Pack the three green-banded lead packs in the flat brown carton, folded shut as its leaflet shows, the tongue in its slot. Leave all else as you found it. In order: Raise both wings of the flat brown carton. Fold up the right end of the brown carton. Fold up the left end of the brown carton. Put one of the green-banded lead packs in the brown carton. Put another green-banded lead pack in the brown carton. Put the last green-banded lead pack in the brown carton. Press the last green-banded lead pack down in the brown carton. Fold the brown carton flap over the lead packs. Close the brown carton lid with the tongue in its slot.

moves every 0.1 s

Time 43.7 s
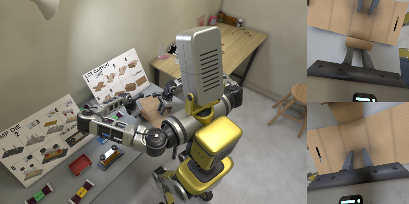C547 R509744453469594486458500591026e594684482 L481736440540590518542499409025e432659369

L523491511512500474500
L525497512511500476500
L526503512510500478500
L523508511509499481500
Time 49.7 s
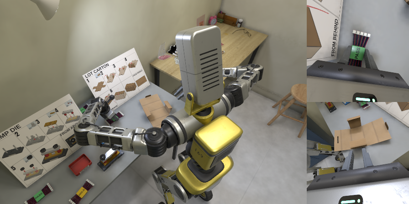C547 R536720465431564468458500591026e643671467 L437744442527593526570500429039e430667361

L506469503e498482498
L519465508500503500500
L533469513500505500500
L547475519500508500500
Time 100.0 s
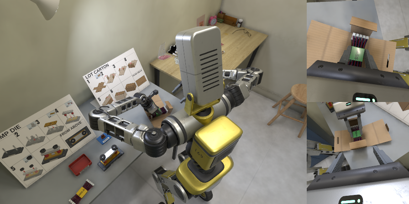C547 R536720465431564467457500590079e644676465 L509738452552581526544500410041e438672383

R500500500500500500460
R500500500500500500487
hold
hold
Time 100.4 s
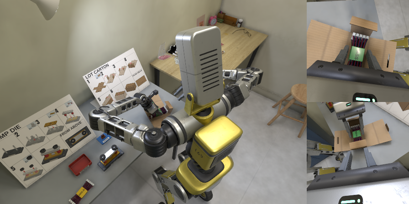C547 R536720465431564467457500590036e644676465 L509738452552581526544500410054e438672383

R490501499498500497500 L500488497501500499500
R473504497495500493500 L500466492502500499500
R460505496493499490500e452526526 L499460480504500497500
R456505496493499488500e443521527 L499472464507501495500
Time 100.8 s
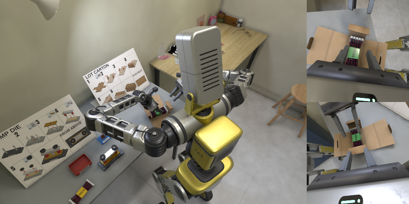C547 R526721463437568462457510590036e632684472 L509727448554579529545502411054e435667377

R457506495493499489500 L499488449510502493500
R459509494493500490500 L499498440512503491500e485508431
R465513494495500493500 L501503438512503490500
R473517493498500496500 L504506441512503491500
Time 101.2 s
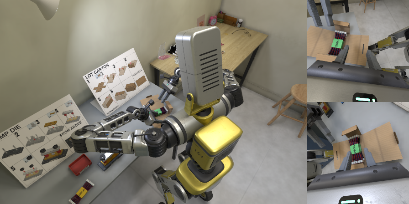C547 R508725461448572455459525588036e609690479 L509725424564566539543512410054e429669349

R482517494 L509510453510502493500
R489511496500500500500 L515515471507501495500
R495507498 L516517486503501497500
L513514496
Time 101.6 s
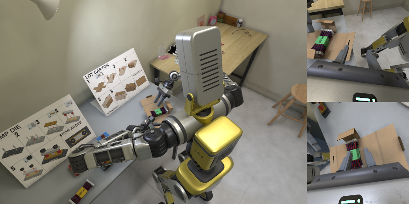C547 R503730459449573454459526587036e603693478 L513730410569557545542519411054e431674334

L508509501
hold
hold
hold
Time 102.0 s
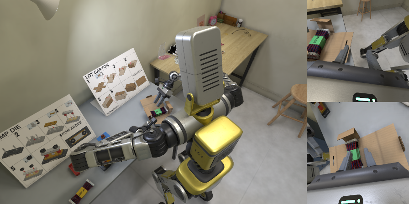C547 R503731459449573454459526587036e603693478 L516733410569556545542519411054e431676337

R500510500 L499514501500500500470
R500520501 L499526502e500508510
R500521501 L499523502
R500516501 L498512503
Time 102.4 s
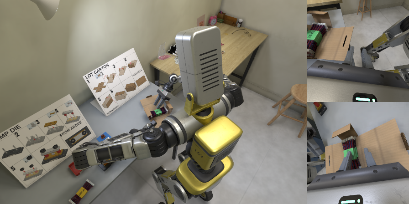C547 R503737459449573454459526587036e603696477 L516740410570556545542519411024e431679340

R500509499 L497505504
L497500507
R501508499 L497494507501500501500
L497488506503500501500
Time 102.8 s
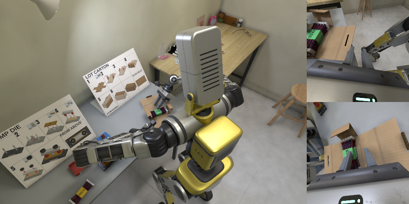C547 R503737459448572454459526587037e603696477 L515741412569556545542520411023e431678342

L496482507503500501500
L495479510503500501500
L493477514502500501500
L492477518
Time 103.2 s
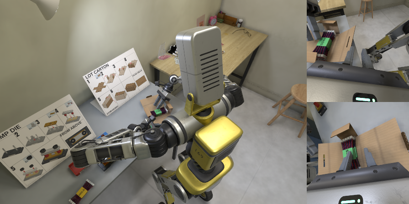C547 R503737459448572454459526587037e603696477 L513732416569556547541524412023e430675341

L490479521
L489482523
L488486525e498492512
L488489526
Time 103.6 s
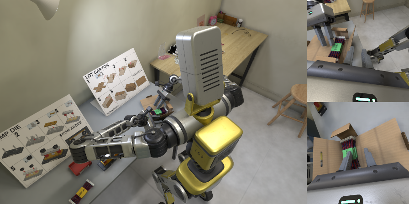C547 R503737459448572454459526587037e603696477 L509724425569556547541524412023e429671345

L488493526
L489497525
L491501519
L494503513
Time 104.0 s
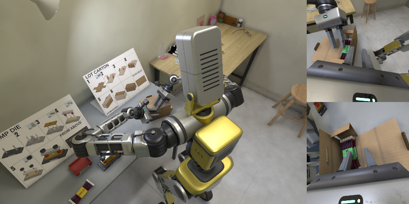C547 R503737459448572454459526587037e603696477 L504722435569556547541524412023e429672350

L495506511
L495508511
L496509509
L497510507
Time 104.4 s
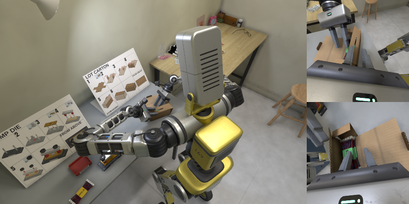C547 R503737459448572454459526587037e603696477 L503724439569555547541524412024e430674353

L497512505
R501508500 L498512503
L499510501
L499507501
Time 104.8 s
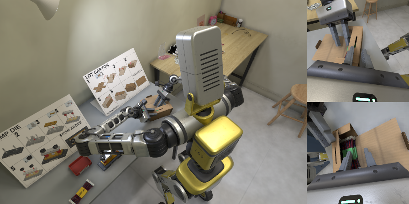C547 R503737459448572454459526587037e603696477 L502728440569555547541525412024e430677354

hold
hold
hold
L500505499511500507500
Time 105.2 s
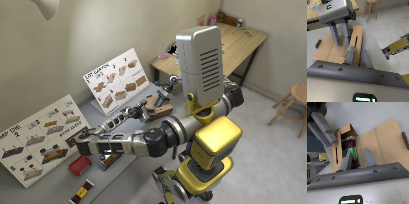C547 R503737459448572453459527587037e603696477 L502729441569555548541525412024e431677354

L500507498522499513500
L501506497521499512500
L502504497515499508500
L502504498512500507500
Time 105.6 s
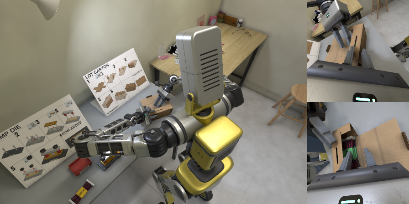C547 R503737459448572453459527587037e603696477 L502730440559550564536554424024e430677351

L502504498512499507500
R500503502 L501505498515499508500
R497495504501500500500 L501506497519499510500
R491488510501501502500 L501506496519499510500
